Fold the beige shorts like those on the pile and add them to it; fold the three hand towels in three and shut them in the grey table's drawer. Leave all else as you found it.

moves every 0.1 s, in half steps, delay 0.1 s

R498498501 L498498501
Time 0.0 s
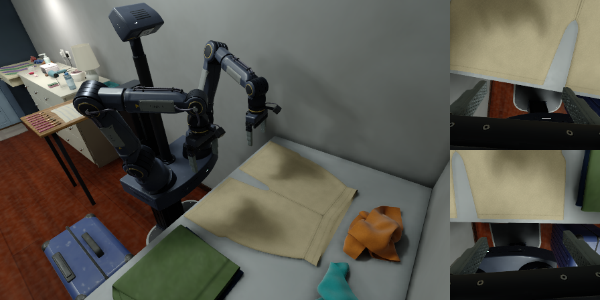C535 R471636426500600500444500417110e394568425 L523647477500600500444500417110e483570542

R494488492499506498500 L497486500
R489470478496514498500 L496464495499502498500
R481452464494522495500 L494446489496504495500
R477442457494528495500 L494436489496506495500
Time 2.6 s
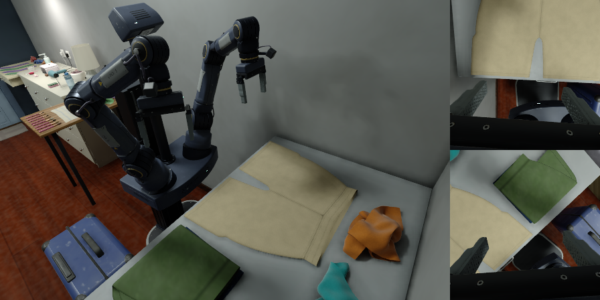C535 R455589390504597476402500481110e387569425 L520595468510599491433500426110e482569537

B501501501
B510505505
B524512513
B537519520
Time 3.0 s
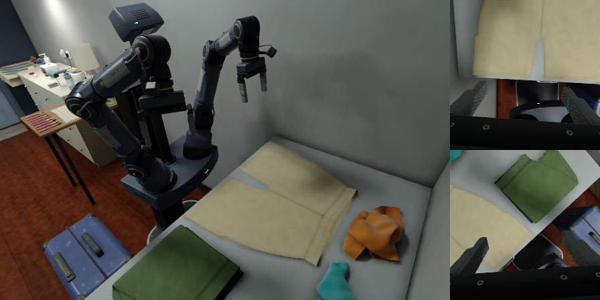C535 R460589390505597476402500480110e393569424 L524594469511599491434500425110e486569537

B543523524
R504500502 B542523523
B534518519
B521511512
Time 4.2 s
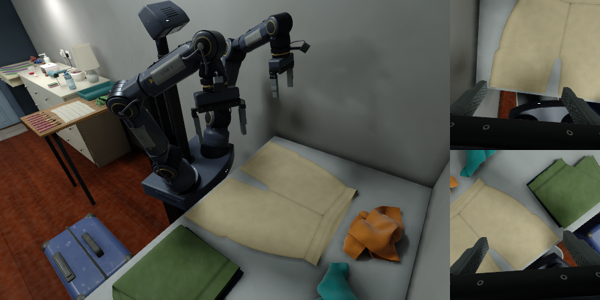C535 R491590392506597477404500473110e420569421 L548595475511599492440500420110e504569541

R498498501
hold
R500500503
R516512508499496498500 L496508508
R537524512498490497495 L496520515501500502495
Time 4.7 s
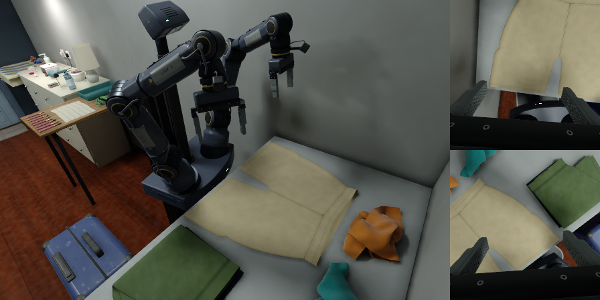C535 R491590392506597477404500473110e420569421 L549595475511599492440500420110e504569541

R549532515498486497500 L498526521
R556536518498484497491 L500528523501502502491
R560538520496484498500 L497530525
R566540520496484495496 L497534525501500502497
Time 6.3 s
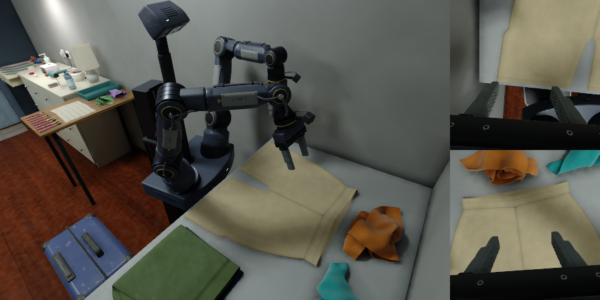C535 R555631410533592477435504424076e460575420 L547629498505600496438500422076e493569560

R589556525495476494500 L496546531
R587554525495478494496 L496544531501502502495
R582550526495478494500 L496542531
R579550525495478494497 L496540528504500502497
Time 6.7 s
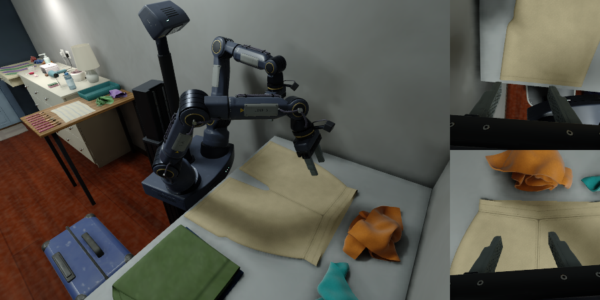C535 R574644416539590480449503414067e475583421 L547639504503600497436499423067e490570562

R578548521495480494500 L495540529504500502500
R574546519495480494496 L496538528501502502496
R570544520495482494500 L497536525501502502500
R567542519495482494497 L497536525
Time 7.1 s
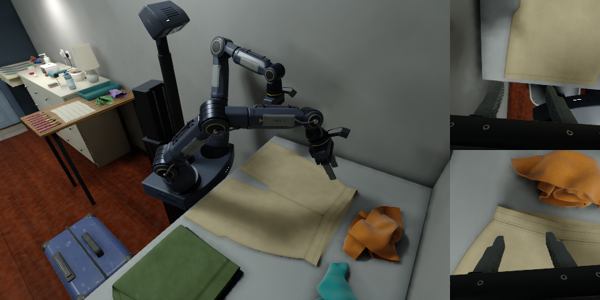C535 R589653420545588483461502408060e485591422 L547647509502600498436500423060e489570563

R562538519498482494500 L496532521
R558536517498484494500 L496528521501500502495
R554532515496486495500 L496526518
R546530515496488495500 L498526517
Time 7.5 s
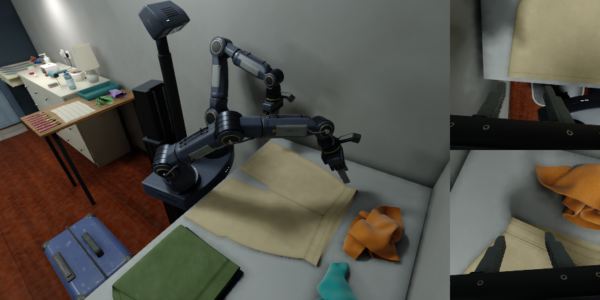C535 R603662424550586487473501404057e496602425 L546654514501600499436500423055e489570563

R527518509498492497500 L498516511
R510504503499496498497
hold
hold
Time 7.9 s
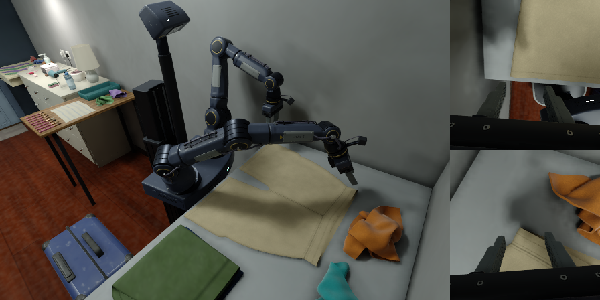C535 R610666426552585488479500402057e501610427 L546658517500600499436500423055e489570563

hold
L497498500
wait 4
R496498498 L498498497
hold
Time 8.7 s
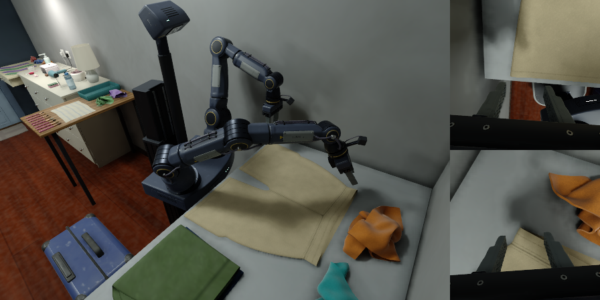C535 R610666426552585489479500402054e501610427 L546658517500600499436500423055e489570563

hold
hold
R500514497 L498528504501500502497
R505530496500500500497 L499560508
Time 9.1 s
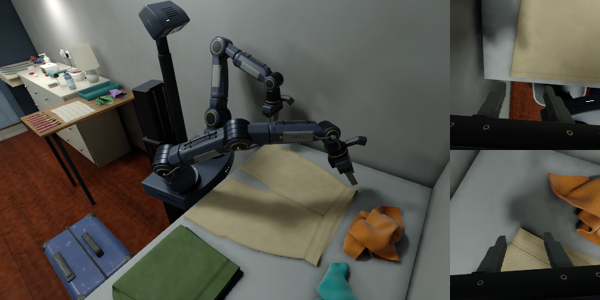C535 R610666426552585489479500402054e501610427 L546658516500600499436500423055e489570563

R508544494 L500576510
R508544497 L501580512500500497494
R506544498 L500574510
R503540498 L499566508
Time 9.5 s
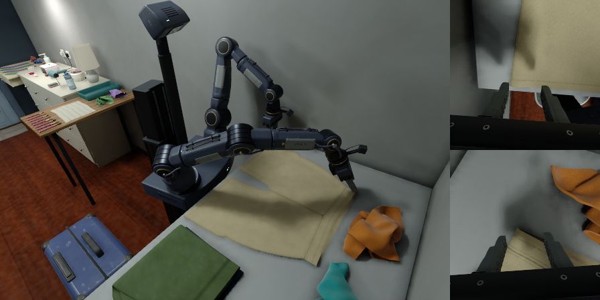C535 R612676425552585489479500402051e504614427 L547675519500600500436500424046e496569558

R500538497 L498552504
R499530498 L497538500
R497526500 L497528500500500500500
R497522500 L497522500
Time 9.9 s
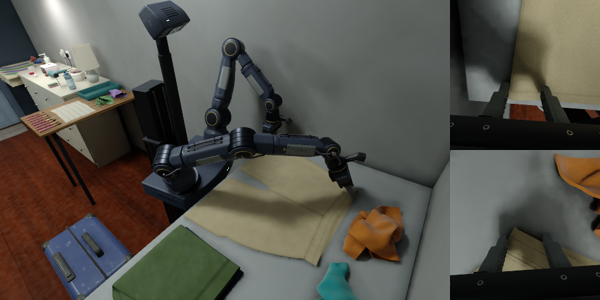C535 R613684425552585489479500402051e505619427 L547686520500600500436500423046e504570552

R497516500500500500497 L497514500
R497512500 L497510500
hold
hold
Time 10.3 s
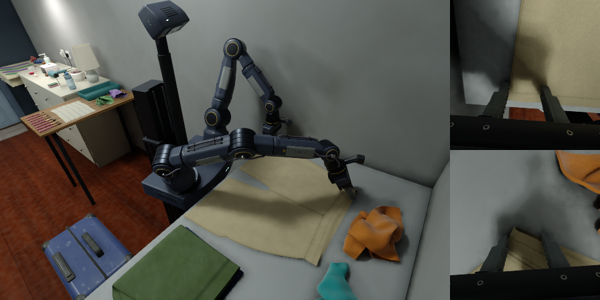C535 R613685425552584489479500402048e506619427 L547687520500600499436499423046e505570552

hold
L498510501
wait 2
R497510500501500502493 L497510500502500499490
R497510500501500502490 L497508500502500499490
R497508500 L498506501502500499490
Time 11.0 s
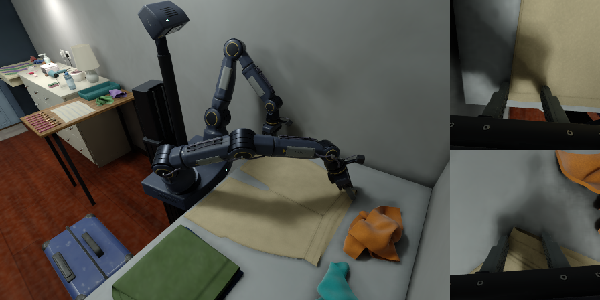C535 R613685425553584489479500402048e506619427 L547687519499600499436499424037e505571552

R497506500 L500506503502500499490
R497506500500500503490 L500506503502500499490
hold
R497506500500502500497
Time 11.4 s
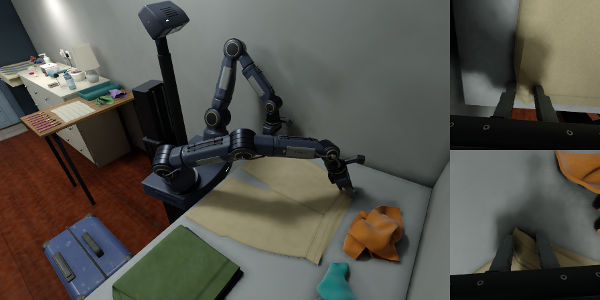C535 R613685425552585489479500402032e506620427 L547687519499600499436499424027e505571552

hold
R497506500
hold
R497506500501500502493 L497506502502500499494
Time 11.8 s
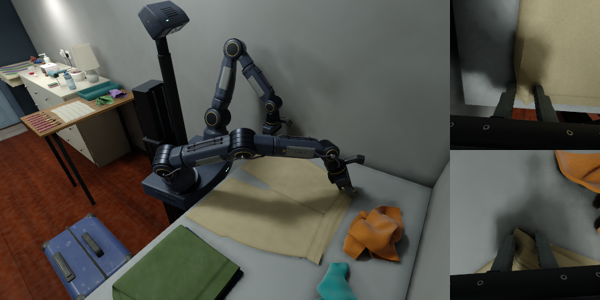C535 R613685425552584488478500402029e506619427 L547687519500600499436499424027e505571552

hold
hold
R497506500498500501500
L498506504
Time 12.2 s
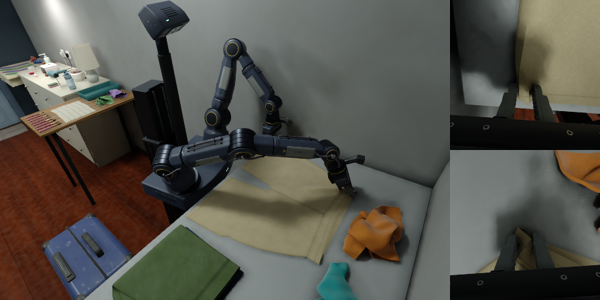C535 R613685425552585489479500402023e506619427 L547687519500600499436499423022e505571552

hold
R497506500500500500494 L498506504502500499494
hold
hold
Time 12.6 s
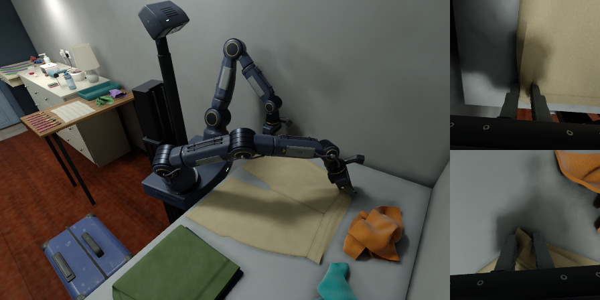C535 R613685425553584489479500402023e505619427 L547687519500600499436500423016e505570552

hold
hold
hold
R499506498500500503493 L498506504501500502494
hold
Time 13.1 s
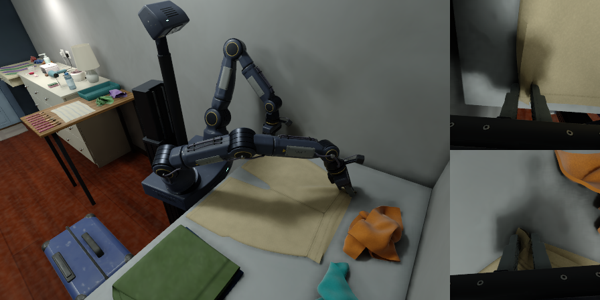C535 R613685425552584489479500402011e505619427 L547687519500600499436500423016e505570552

L498506504502500499494
R497506500500500500500
hold
hold
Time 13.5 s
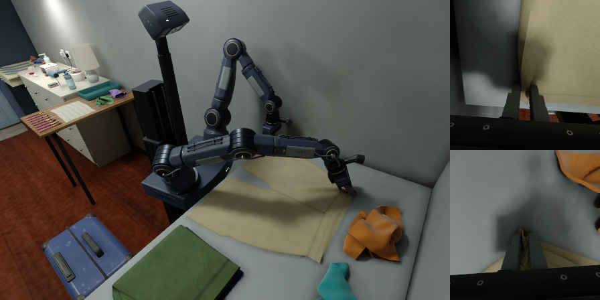C535 R613685425552585489479500402011e506619427 L547687519500600499436500423013e505570552

hold
R498506497500500500496 L497506502501500502494
hold
hold
hold
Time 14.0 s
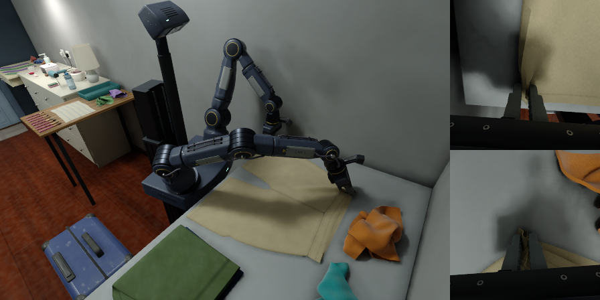C535 R613685425553584489479500402006e505619427 L547687519500600499436499423010e505571552

L497506502502502499495
hold
L494506502
hold
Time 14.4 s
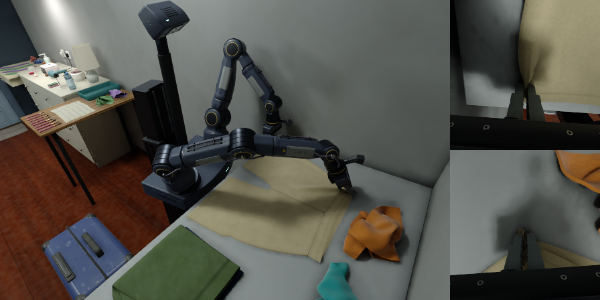C535 R613685425553584489479500402006e505619427 L547687519501600499435500424005e505570552

hold
hold
L494506502501500502490
hold
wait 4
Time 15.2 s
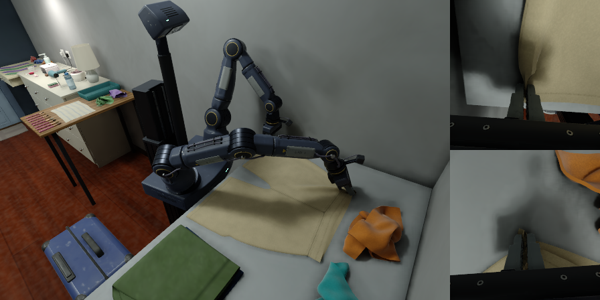C535 R613685425553584489479500402006e505619427 L547687519501600500435500424004e505570552

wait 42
R495496496 L492490499
R494482495 L488474494
R493470490 L486458491
R491464492 L486452488
R490466490 L484450485
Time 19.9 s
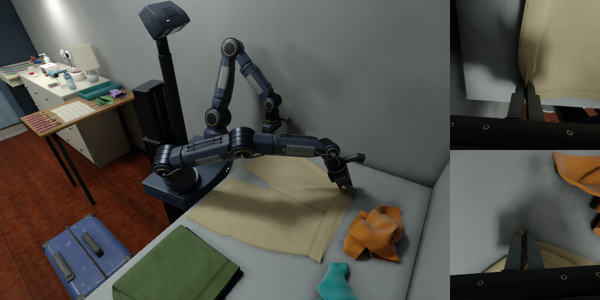C535 R612681424552585489479500402005e504616426 L546681518500600500435500424004e499570555

R489468488 L481450482
R489468486499500498500e488486484 L479448478
R486468485499500496500 L476448475
R485472484 L474446472
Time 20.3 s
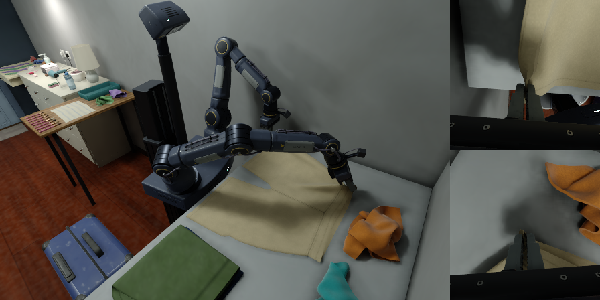C535 R610676422552584489479500402005e502613424 L543672514500600500435500424004e494569559

R485470484499500496500 L470446470
R482470483 L467444467
R481472482499500496500 L466444465
R481472482499500496500 L467446463
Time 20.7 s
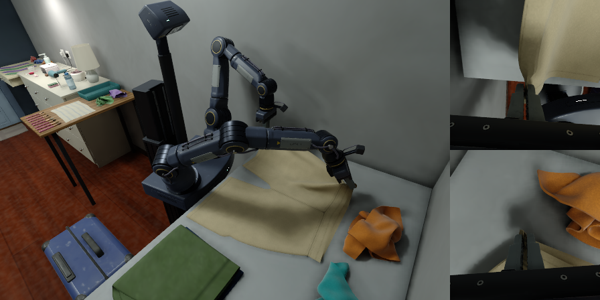C535 R607670419555583488479500402005e498607421 L537660508500600500435500424004e490570562

R482470479499500496500 L464444459
R479468478498500497500 L463444461
R477470477498500497500 L463444461
R479470476499500496500 L461446459
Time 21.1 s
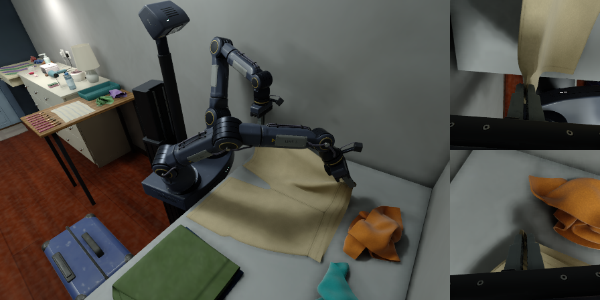C535 R603664415557581488479500402005e493602418 L530648500500600500435500424004e489570564

R479472476499500496500 L463450458
R479472476499500496500 L462454456
R478474474 L460456457
R478478474500500497500 L460462457
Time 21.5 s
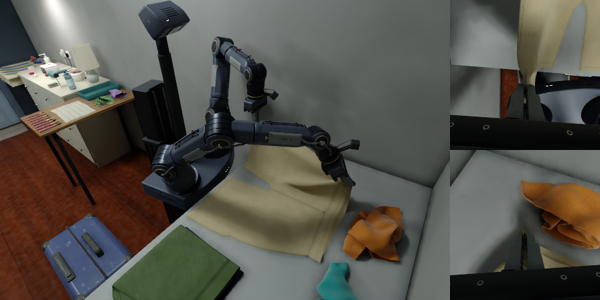C535 R599657409560579487479500402005e486596413 L521636490500600500435500424004e491570561

R477480477499498496500 L462466456
R476484475 L462468456
R476484475499498498500 L463472458
R479484476499496498500 L464474459
